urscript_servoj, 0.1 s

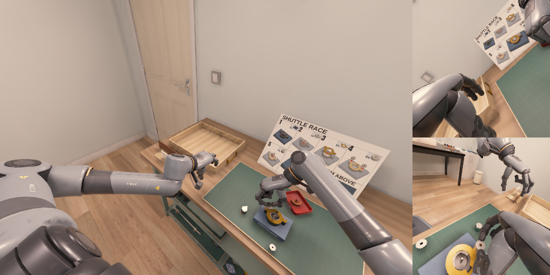R joints 53 19 -41 70 84 -90 -47, 547 10 876, -26 -11 -96, -17 98 -6, 7, tips 17 29 108, 25 60 109, 6 44 67, -13 41 60. L joints 9 83 -41 125 3 -36 73, 550 280 925, 34 4 -94, -92 21 -33, 69, tips 16 -4 124, 27 -89 125, 6 -89 125, -13 -40 67. Torso joints 668. Camera 127 44 1440, 71 41 -57, 50 -87 0
servoj([0.9287, 0.3357, -0.7235, 1.2252, 1.4698, -1.5644, -0.8208]) # right
rq_move(237) # right
set_thumb([0.017, 0.029, 0.108]) # right
set_index([0.025, 0.060, 0.109]) # right
set_middle([0.006, 0.044, 0.067]) # right
set_ring([-0.013, 0.041, 0.060]) # right
servoj([0.1583, 1.4513, -0.7123, 2.1790, 0.0470, -0.6367, 1.2784]) # left
rq_move(73) # left
set_thumb([0.016, -0.004, 0.124]) # left
set_index([0.027, -0.089, 0.125]) # left
set_middle([0.006, -0.089, 0.125]) # left
set_ring([-0.013, -0.040, 0.067]) # left
set_torso([0.668])

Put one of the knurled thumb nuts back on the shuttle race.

servoj([0.9310, 0.3270, -0.7176, 1.2016, 1.4808, -1.5656, -0.8348]) # right
rq_move(255) # right
set_thumb([0.018, 0.032, 0.107]) # right
set_index([0.025, 0.057, 0.107]) # right
set_middle([0.006, 0.044, 0.068]) # right
rq_move(71) # left
set_index([0.028, -0.090, 0.125]) # left
set_ring([-0.013, -0.041, 0.066]) # left
